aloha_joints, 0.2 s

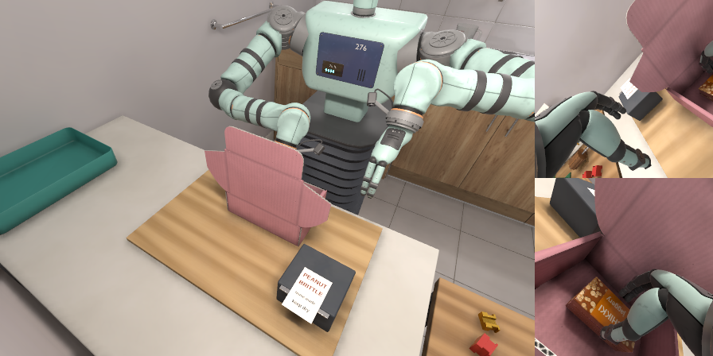R joints 62 25 -61 101 63 -112 114, 487 0 68, 0 0 -100, 100 0 0, 51, tips 13 5 105, 18 68 105, 3 69 105. L joints 71 75 -56 130 90 -97 102, 454 209 209, 0 0 -100, -100 0 0, 69, tips 13 1 105, 18 -80 105, 4 -80 105. Torso joints 286. Base. Camera 940 244 600, -64 -38 -67, -53 85 2
[1.243, 1.308, -0.969, 2.264, 1.569, -1.691, 1.784, 0.85, 0.013, 0.001, 0.105, 0.018, -0.080, 0.105, 0.004, -0.080, 0.105, 1.086, 0.434, -1.069, 1.772, 1.104, -1.959, 1.981, 0.63, 0.013, 0.005, 0.105, 0.018, 0.068, 0.105, 0.003, 0.069, 0.105, 0.286, 0.000, 0.000, 0.000]

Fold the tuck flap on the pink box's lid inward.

[1.243, 1.308, -0.969, 2.264, 1.568, -1.691, 1.784, 0.85, 0.013, 0.002, 0.105, 0.018, -0.080, 0.105, 0.004, -0.081, 0.105, 1.128, 0.443, -1.028, 1.840, 1.197, -2.085, 2.051, 0.76, 0.013, 0.002, 0.105, 0.018, 0.076, 0.105, 0.003, 0.075, 0.105, 0.286, 0.000, 0.000, 0.000]
